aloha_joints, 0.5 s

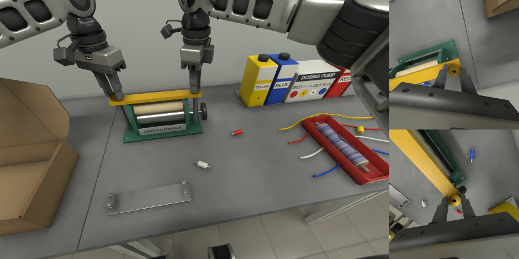R joints 103 15 -95 66 -78 93 163, 535 -71 159, 0 0 -100, 92 -39 0, 29. L joints 98 30 -87 76 95 -98 -163, 527 164 159, 0 0 -100, 49 87 0, 29. Torso joints 328. Base. Head -8 46. Camera 120 -11 402, 69 -10 -72, -14 -99 0
[1.717, 0.528, -1.519, 1.320, 1.661, -1.719, -2.850, 0.26, 1.794, 0.265, -1.655, 1.145, -1.365, 1.631, 2.847, 0.27, 0.328, 0.000, 0.000, 0.000, -0.138, 0.803]

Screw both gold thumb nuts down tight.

[1.749, 0.522, -1.545, 1.308, 1.692, -1.720, -2.867, 0.47, 1.806, 0.265, -1.650, 1.142, -1.357, 1.644, 2.860, 0.47, 0.328, 0.000, 0.000, 0.000, -0.139, 0.802]
